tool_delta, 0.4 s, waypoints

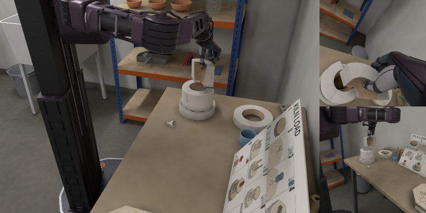R 165 492 1009, -9 99 -9, 71 13 69, 24, tips 16 25 105, 20 62 106, 4 61 104, -8 33 56, -17 33 50. Base. Camera 712, -1 56 83, 100 2 0

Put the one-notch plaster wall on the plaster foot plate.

R520588542499500506485t501531486i498484496m500486495r500500499l500500500 B500500500
